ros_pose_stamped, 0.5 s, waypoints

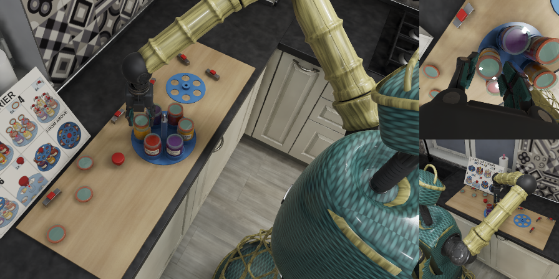R 722 -3 1040, 0 -1 -100, -82 -58 0, 52. Base. Camera 233 544 2036, 22 -51 -83, -84 -54 11
pose: {position: {x: 0.7217, y: -0.0031, z: 1.0403}, orientation: {x: 0.888, y: -0.460, z: 0.003, w: 0.002}}
gripper: {position: 0.0516}
base: {forward: 0.0000, left: 0.0000, turn_left: 0.000}

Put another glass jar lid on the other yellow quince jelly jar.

pose: {position: {x: 0.7224, y: -0.0036, z: 1.0316}, orientation: {x: 0.888, y: -0.460, z: 0.002, w: 0.000}}
gripper: {position: 0.0421}
